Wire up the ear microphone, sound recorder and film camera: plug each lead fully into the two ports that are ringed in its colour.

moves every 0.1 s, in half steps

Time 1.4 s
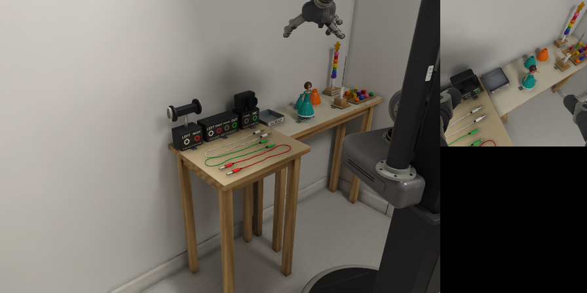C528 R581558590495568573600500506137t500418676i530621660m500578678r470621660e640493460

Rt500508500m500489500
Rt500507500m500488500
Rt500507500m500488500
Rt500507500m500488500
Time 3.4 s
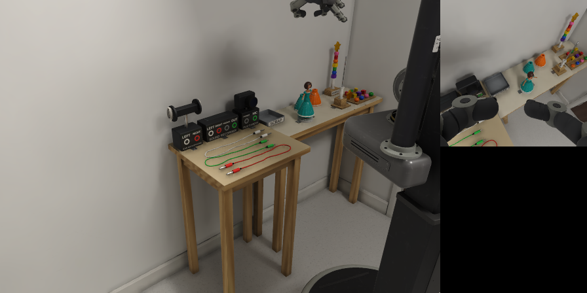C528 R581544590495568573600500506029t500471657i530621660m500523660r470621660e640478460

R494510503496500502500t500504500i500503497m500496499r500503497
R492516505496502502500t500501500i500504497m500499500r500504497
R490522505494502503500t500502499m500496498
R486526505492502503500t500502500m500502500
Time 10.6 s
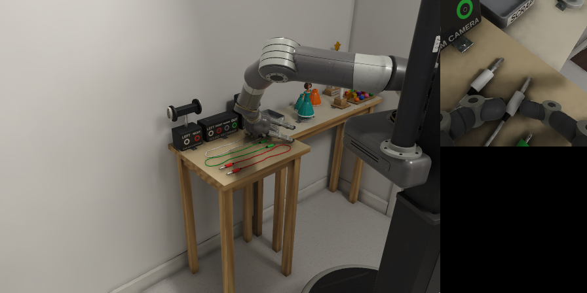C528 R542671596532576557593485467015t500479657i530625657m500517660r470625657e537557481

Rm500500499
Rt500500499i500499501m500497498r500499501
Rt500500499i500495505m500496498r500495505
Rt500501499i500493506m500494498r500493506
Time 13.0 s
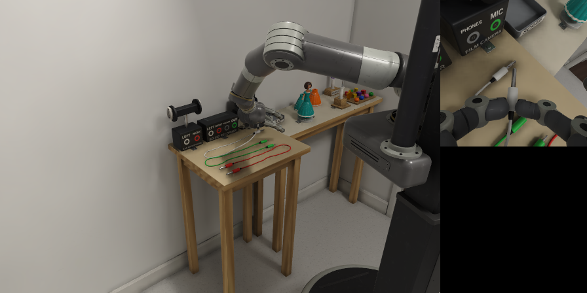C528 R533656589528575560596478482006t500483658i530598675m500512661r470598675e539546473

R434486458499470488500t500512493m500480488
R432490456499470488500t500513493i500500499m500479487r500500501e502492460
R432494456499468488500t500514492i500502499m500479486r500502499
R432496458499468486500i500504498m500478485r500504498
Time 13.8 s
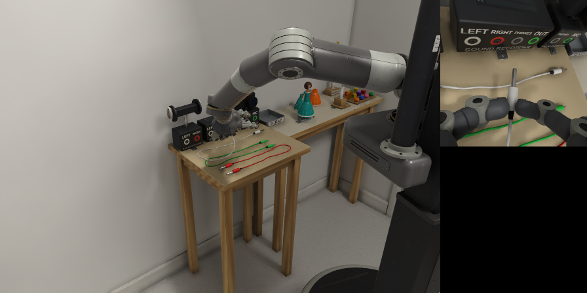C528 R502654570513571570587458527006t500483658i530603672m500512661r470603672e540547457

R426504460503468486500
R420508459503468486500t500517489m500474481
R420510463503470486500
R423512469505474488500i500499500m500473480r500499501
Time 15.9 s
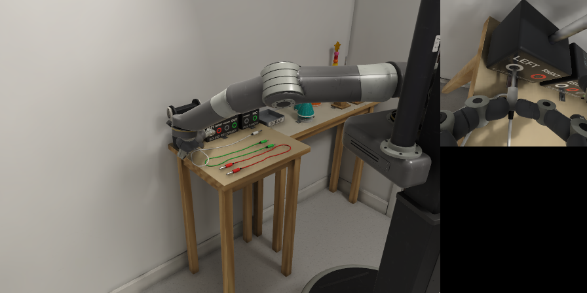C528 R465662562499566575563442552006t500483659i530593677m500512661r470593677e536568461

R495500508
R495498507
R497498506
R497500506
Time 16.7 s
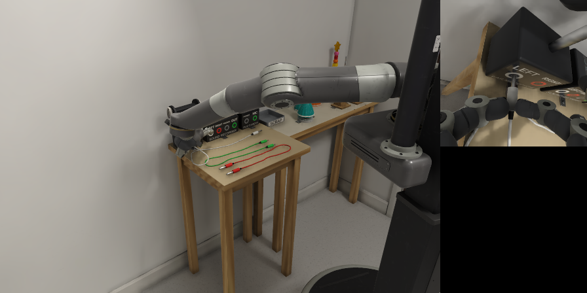C528 R463662564499566575563442552006t500483659i530594676m500512661r470593677e536569464

R495500510t500518488m500472479
R495500508t500520486m500469476
R495500508t500522485m500467473
R495500510t500523484m500465472
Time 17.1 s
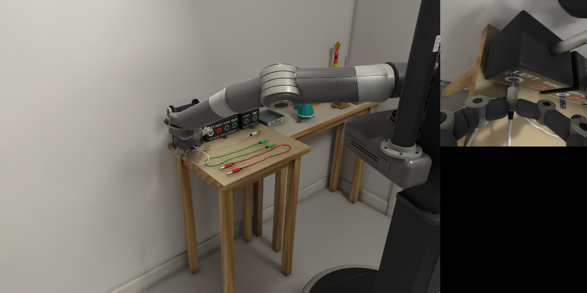C528 R462662565499566575563442552006t500483659i530595676m500512661r470594676e535571465

R493498513
hold
hold
R497498506t500518488m500472480
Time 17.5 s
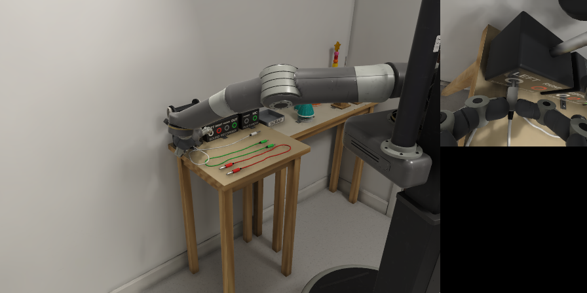C528 R462662565500566575563442552006t500483659i530595677m500512661r470594676e535571466

R498498504502500500500t500506496m500489494
R500500504t500499500m500501500
R500502504502502502500t500498500m500502500
R501504506508508505500t500496500m500504500
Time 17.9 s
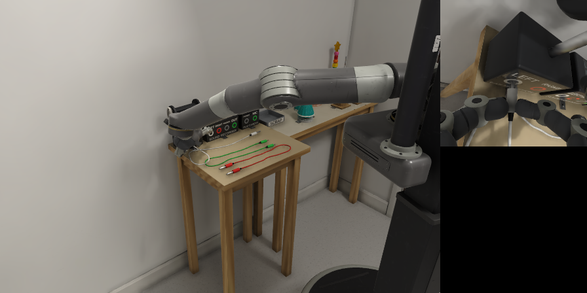C528 R462662566500565576564441550008t500482658i530595677m500512661r470594676e535571466

R504508504513514509500t500495500m500505500
R506512503517518511500t500493500i500514492m500507500r500514493
R504510504517518511500t500495499i500522487r500520489
R502506502511510507500t500500499i500523485
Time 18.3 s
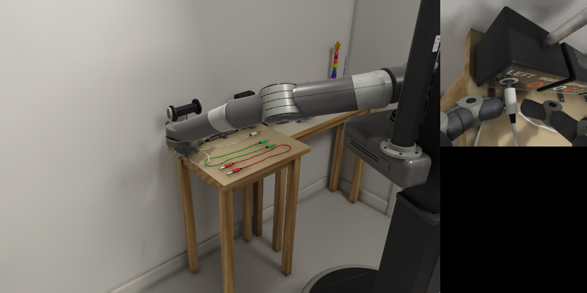C528 R463664567505556583574442534021t500475658i530611668m500519661r470609669e536582465

Ri500515489m500501499r500515490
Ri500510492r500511492
Rt500506500i500507495m500495499r500510492
Rm500495500
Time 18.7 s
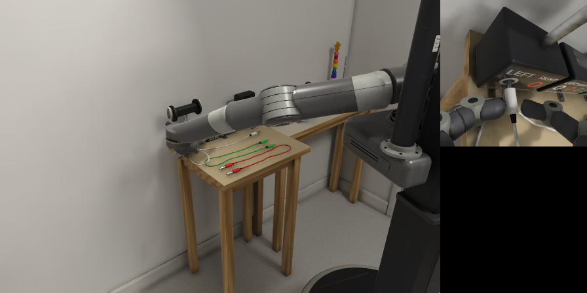C528 R463664567505555583574442534015t500479658i530625657m500517660r470623659e536583464

hold
R502500500t500499500m500495500
Rt500502498m500494497r500500501
Rt500511493i500497502m500481488r500494505
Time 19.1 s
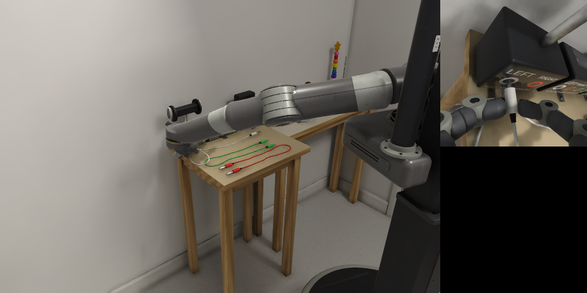C528 R463664567505555583574442534010t500480658i530623658m500514660r470625657e536583464

Rt500520488i500494505m500472479r500493506
Rt500522486i500491507m500470477r500490508
Rt500523486i500493505m500469478r500494505
R500498504i500495503r500496503
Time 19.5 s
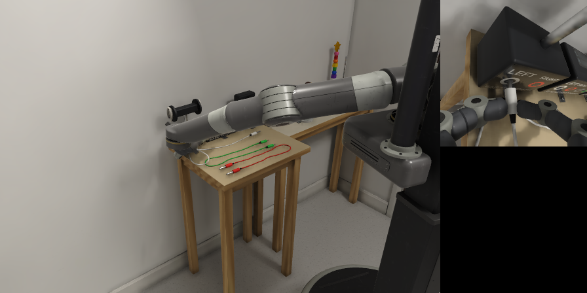C528 R463664567505556583574442535007t500482657i530609670m500512659r470611668e536583464

R497498508i500499501r500498502
R495498510i500501499r500498502
R493496515
R490496519
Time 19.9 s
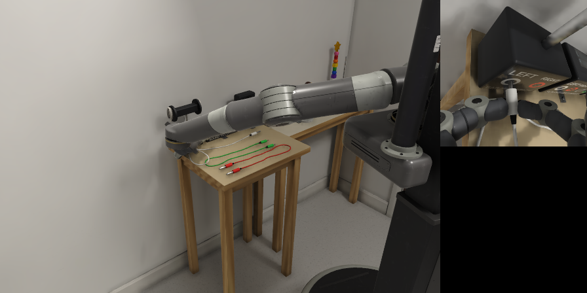C528 R462665567505556583574442535007t500482657i530604673m500513658r470608670e536584465

R488496521i500503498m500468477r500497502
R486496523r500496503
R486498525
R490498519r500499500
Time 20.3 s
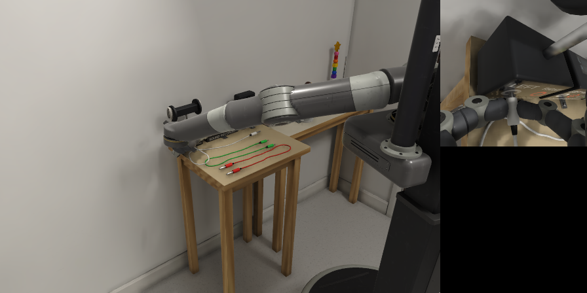C528 R460664570505556583574442535007t500482657i530604673m500512658r470605672e536585469

R491498517m500469478r500502498
hold
Rr500497501
Rr500494503
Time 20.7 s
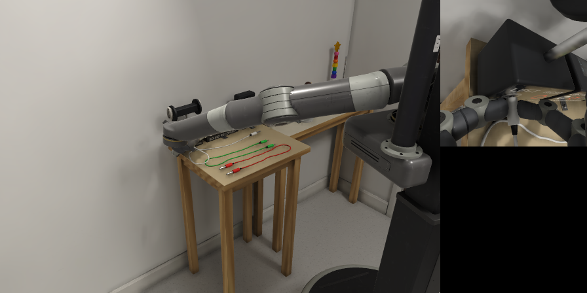C528 R460664571505556583574442535007t500483657i530604673m500513658r470604672e536586471

Rr500493504
Rr500494503
hold
hold
R499498506t500515491i500503498m500476486
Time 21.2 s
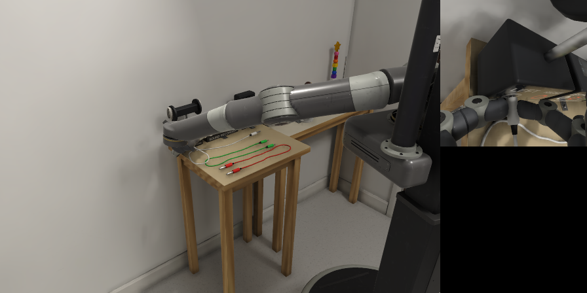C528 R460664571505556583573442535007t500483657i530604673m500513658r470597675e536586471

R500498504t500505498i500501499m500492497r500501500
Rt500499500i500501500m500499500
R500500502t500498500m500501500
R504500500t500497499i500502499m500502499
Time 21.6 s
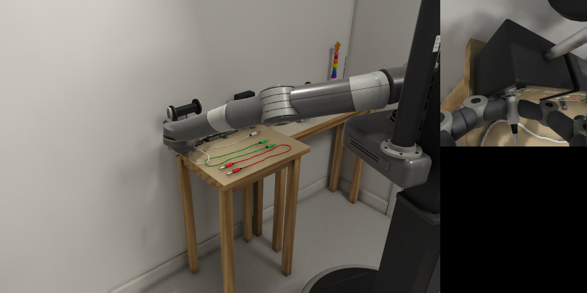C528 R460664571505556583574442534010t500481657i530603673m500514659r470598675e536586471

R508500495t500496499m500502499
R509500489t500497500i500501500m500503500r500502499
R509498487t500498500i500501499
R505500492t500500501i500504497r500506496
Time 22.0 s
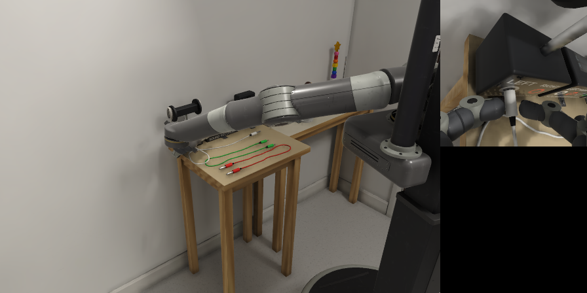C528 R461664569505555583574442534016t500477657i530604673m500517658r470600675e536584467

Ri500508495m500502501r500513492
Ri500515489m500502501r500519488
Rt500506500i500521484m500497501r500520485
Rt500506500
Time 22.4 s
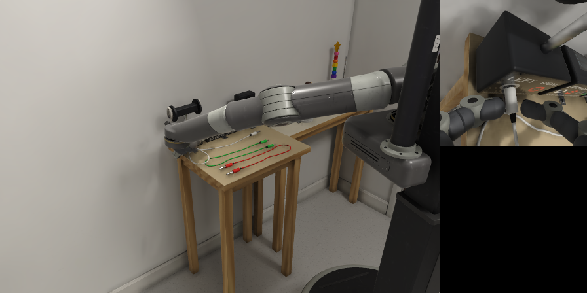C528 R462664569505555583574442534017t500478658i530613667m500518660r470617663e536584467

Rm500496500
Rt500499500m500495500
Rt500507496i500499500m500488494r500498502
Rt500515490i500495504m500476484r500495504
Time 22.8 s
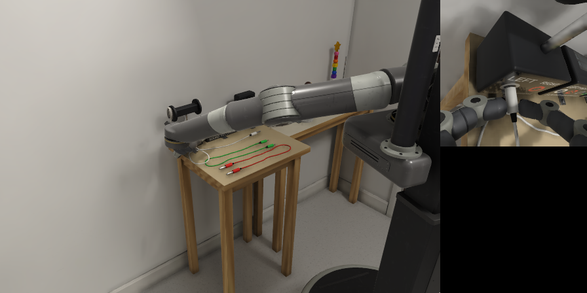C528 R462664569505555583574442534010t500481658i530624658m500514660r470624657e536584467

Rt500522485i500493506m500469475r500492506
Rt500521486i500492506m500470477r500492506
R502498502t500522486i500492506m500469478r500492506
R498496504i500492506r500492505
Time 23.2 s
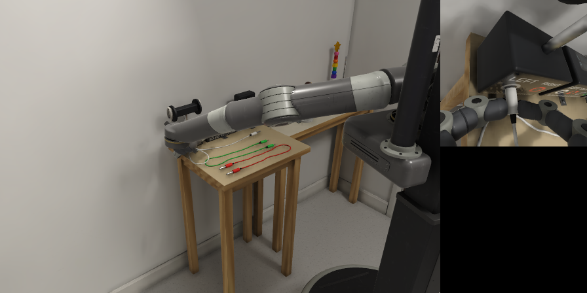C528 R461665569505556583574442534007t500482657i530614665m500513658r470615664e536584467

R497496506i500492505r500492505
R495496510i500492505r500492505
R491496515i500492505r500494504
R489496517i500492505r500494504
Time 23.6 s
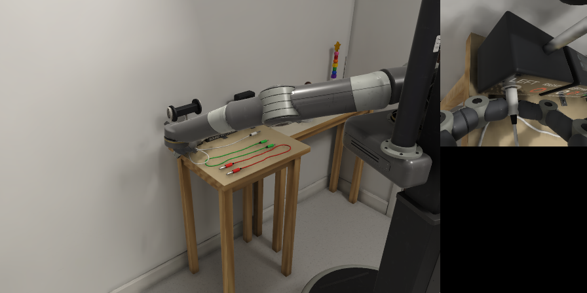C528 R461665569505556583574442534007t500483656i530605671m500513658r470605670e536585469

R487494517t500521487i500493504m500468478r500493504
R486494521r500493504
R486494521r500493504
hold
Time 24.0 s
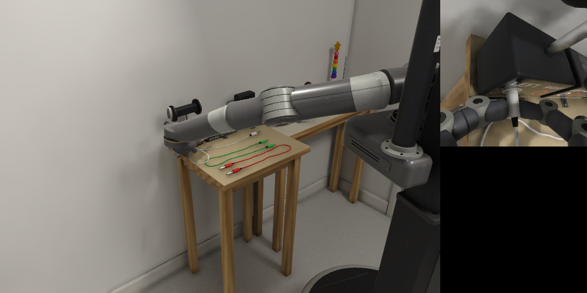C528 R461665570505556583574442534006t500484655i530599675m500513658r470598675e536586470

Rt500520489i500498501
hold
hold
R491490513
R495490507t500515492m500474485
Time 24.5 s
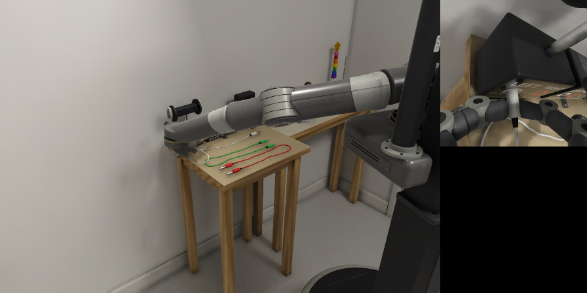C528 R461665570505556583574442535006t500484655i530597676m500513658r470595676e536586470

R496492504t500505498m500490496
R498492504t500500499m500499500
Rt500498500m500501500
Rt500497499m500502499
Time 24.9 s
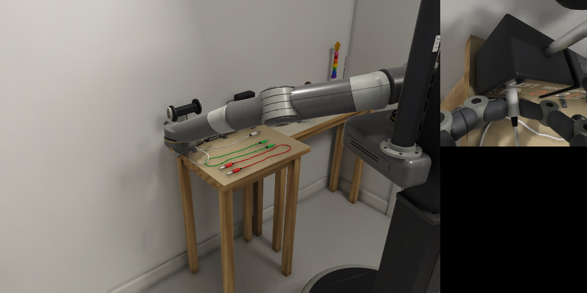C528 R461665570505555583574442534010t500482656i530597676m500515660r470595676e536586469

Rt500497500m500503499
Rt500494501i500513492m500507500r500514492
Rt500493502i500517490r500519489
R499494492t500493502i500516490r500519488
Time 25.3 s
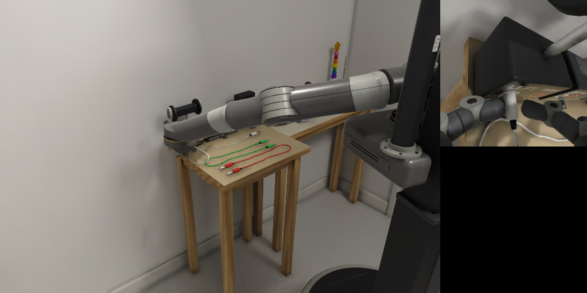C528 R460664571505555583574442534021t500476657i530607670m500521659r470606671e536586470

R498484478t500499501i500515489m500502501r500517488
R505474467500502502500i500511491r500512491
R519466466498504504500i500509493r500508494
R532464477497510506500
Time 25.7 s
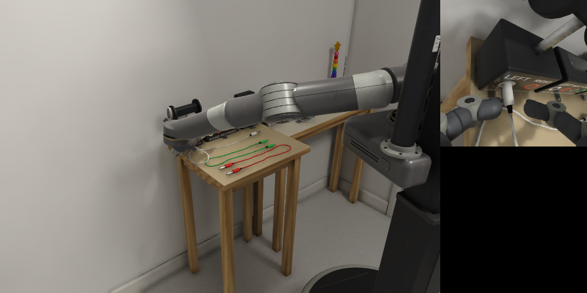C528 R462659565505556583575443533025t500475658i530622659m500523660r470623658e536579462

R539472493495516508500r500501499
R545482508493520513500e500458496
R550486520493524515500e501458508
R556486525493528517500r500502498e503462510
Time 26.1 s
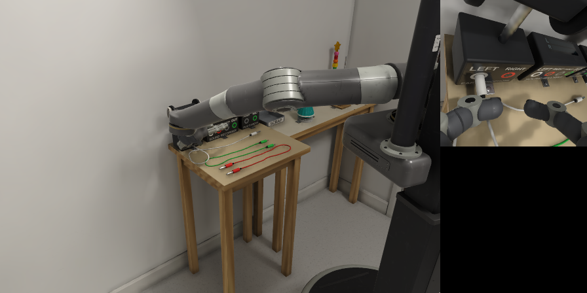C528 R472654566511560579585452524024t500475658i530624657m500523660r470622659e536569459

R561488527493530517500r500503497
R563488529493530517500
R565490532493530517500
R565492534493530515500
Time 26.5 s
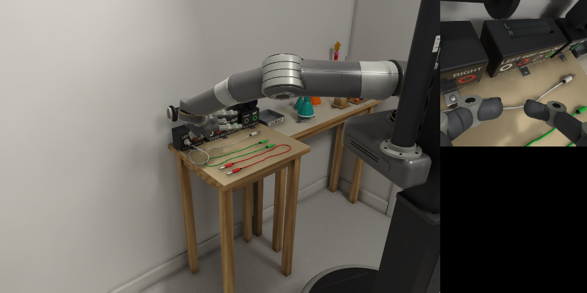C528 R486652572520566572594465506024t500475658i530624657m500523660r470622659e536562462

R565496534495532514500
R569498534497532514500
R571498536497532512500
R573500536497530512500
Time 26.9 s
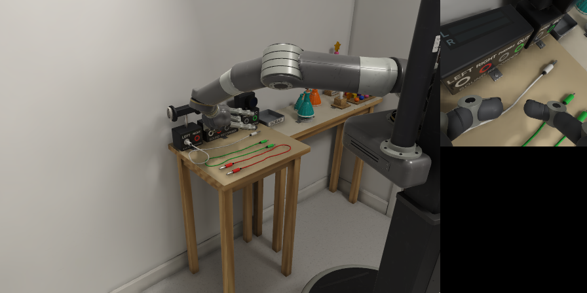C528 R501652580529571564596476484024t500475658i530624657m500523660r470622659e537557468

R575504536497530512500
R573508534497528510500
R567512534499524508500
R557520531500518504500
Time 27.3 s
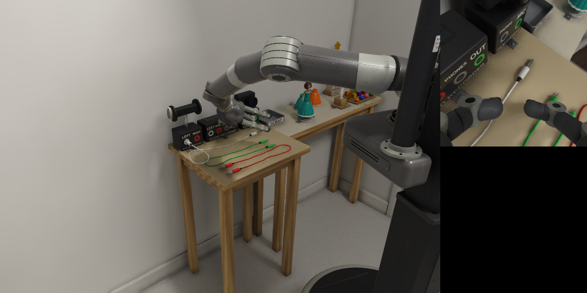C528 R517654588535575556592484464024t500475658i530624657m500523660r470622659e537555475

R545526528500510502500
R532524521500504502500
R515512511
hold
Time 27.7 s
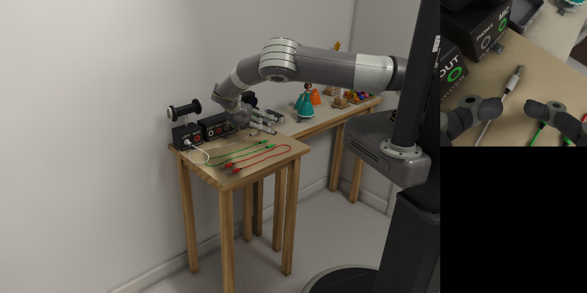C528 R524658593537576554590485460024t500475658i530624657m500523660r470622659e537557479

hold
hold
R511516515500502500500t500499500m500502500
R523532530
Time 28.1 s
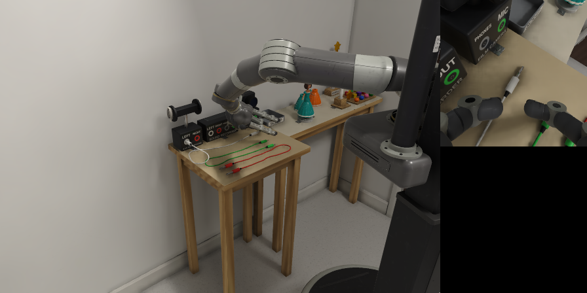C528 R526660595538575554590485459025t500475658i530624657m500523660r470622659e537558480

R525540534498502498500
R521536528t500499500
R516532521
R511528515
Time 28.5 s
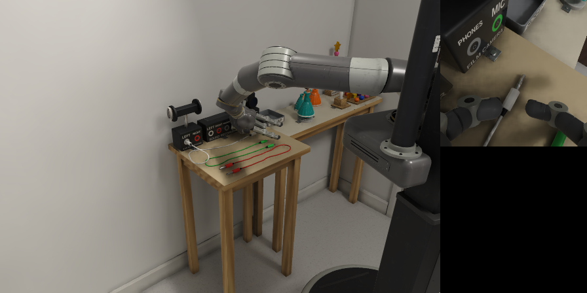C528 R530668601539576553589484458027t500474658i530624657m500524660r470622659e537564487

R507522507
R504516504
R502508502
hold
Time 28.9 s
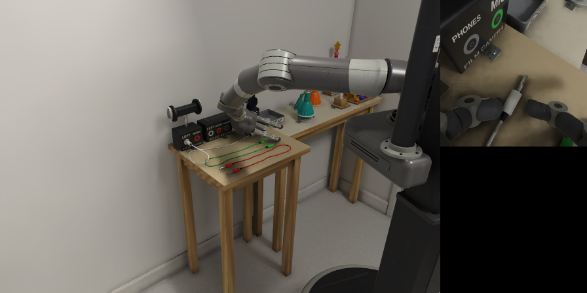C528 R530671602538576553590484459027t500475657i530624657m500524660r470622659e537566488

Rt500499501
Rt500503501m500496500r500503497
Rt500504501m500495500
Rm500495500
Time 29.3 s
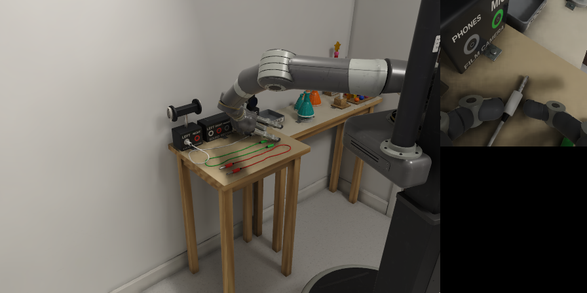C528 R530671602538576553590484459021t500477657i530624657m500521660r470622660e537566488

Rt500503501m500495500r500503497
Rt500502501m500495500
Rt500503501m500495500
Rm500495500
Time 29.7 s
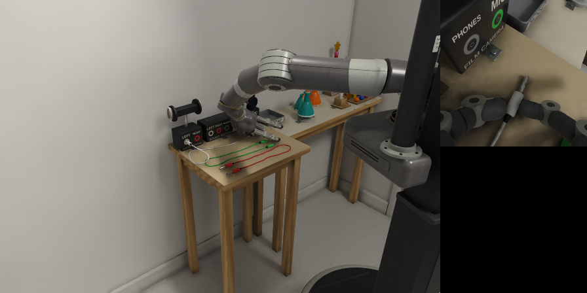C528 R530671602538576553590484459013t500480658i530624657m500516660r470621660e537566488

Rt500500501m500499500
Rt500501499m500497498r500503497
Rt500503498i500496504m500493496r500499501
Rt500505497i500492506m500490494r500495504
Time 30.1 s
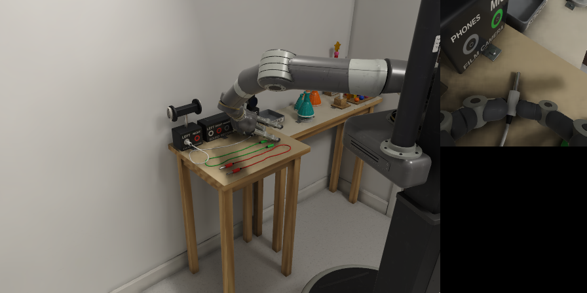C528 R530671602538576553590484458008t500481657i530623659m500512659r470619662e537566488

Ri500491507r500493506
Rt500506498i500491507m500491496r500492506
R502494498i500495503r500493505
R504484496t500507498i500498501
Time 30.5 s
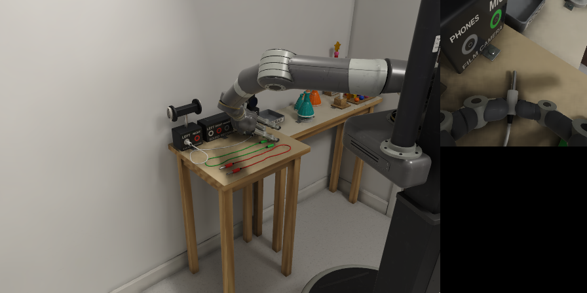C528 R531670601538576553589484458007t500482657i530607671m500512659r470610669e537566488

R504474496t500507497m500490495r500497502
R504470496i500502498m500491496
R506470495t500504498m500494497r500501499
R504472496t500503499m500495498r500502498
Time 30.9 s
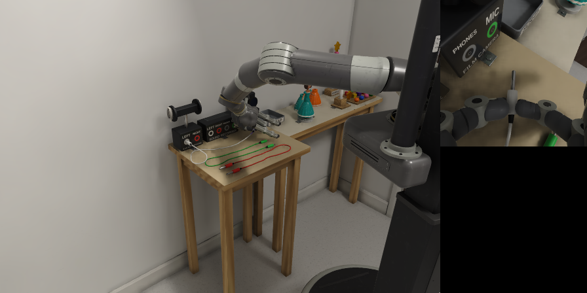C528 R532664600538576553590484459007t500482658i530602674m500512660r470605672e537561486

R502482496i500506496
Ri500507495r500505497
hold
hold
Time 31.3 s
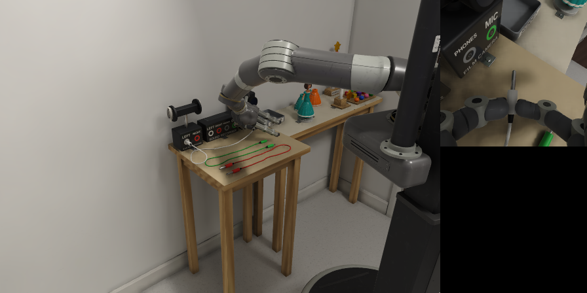C528 R532663600538576553590484459007t500482658i530603673m500512660r470607671e537559485

R493488495500492498500t500506497i500508495m500491496r500505496
R485478487498484496500t500509495m500486492
R478478480495478492500t500510494i500506496m500484490r500502499
R472486478495472490500t500513492i500502499m500480487r500502498e504470478
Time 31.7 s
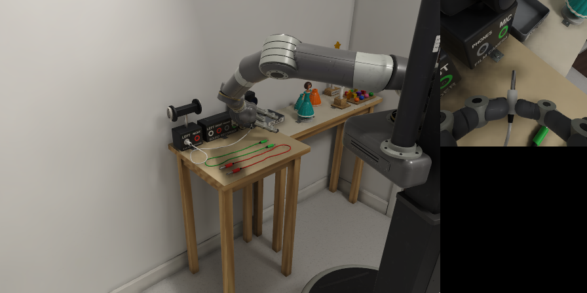C528 R528659597534575556594479471006t500482658i530609669m500512660r470607671e538555482

R468490477497468490500t500512493i500499501m500482489r500502499
R465494473497466488500t500514491m500479486
R463496471497466486500t500516489m500476483r500496502
R463498473499466486500t500518488m500473480r500498501
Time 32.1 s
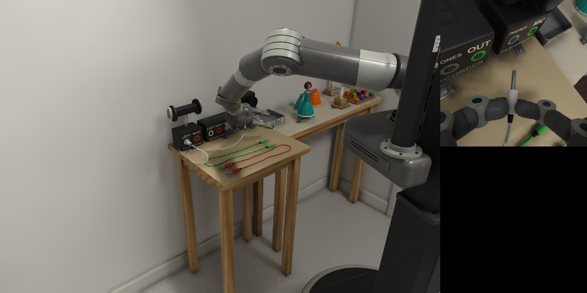C528 R520657591526574563595470497006t500482658i530608670m500512660r470606671e538551476

R464498475499466488500t500520486m500470477r500498501
R463498473499466488500t500522484m500468474r500496502
R464500475501466486500
R462502475503468484500t500524483m500466474
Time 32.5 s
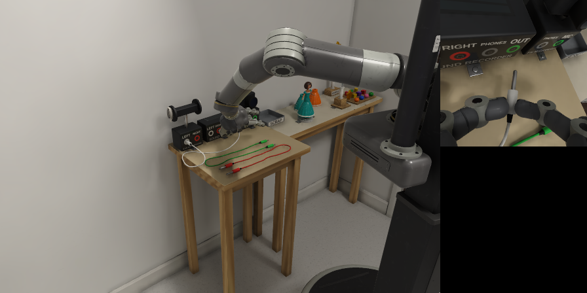C528 R511657585516571568589459522006t500482659i530608670m500511660r470602673e538549469

R460502475503468484500r500496502
R458504476503466486500
R458506478503468486500
R456508480503470484500r500497501
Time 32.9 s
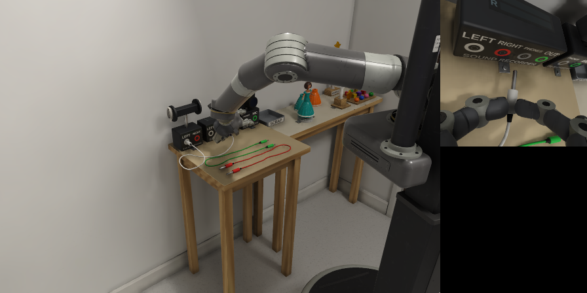C528 R502658580507568573575449541006t500482659i530608670m500511661r470599675e538552463

R459510486505472486500
R461512489505476490500
R464514499503484494500r500497501
R469514509502492496500t500523483i500499500m500468475
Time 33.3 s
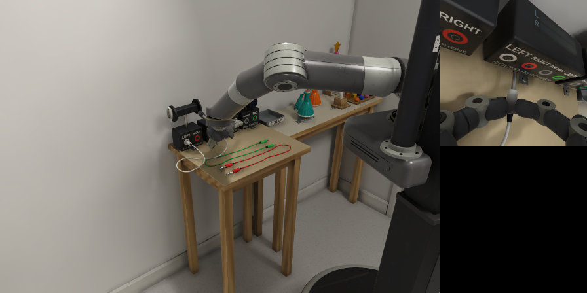C528 R493661579501566575564442550006t500482659i530608670m500511661r470595676e537556460

R483510508t500520486i500497502m500472480r500494502
R494504501500498500500t500517488i500494504m500476484r500492503
R500500498t500514491i500493504m500481489
Rt500513492i500499500m500483490r500499501
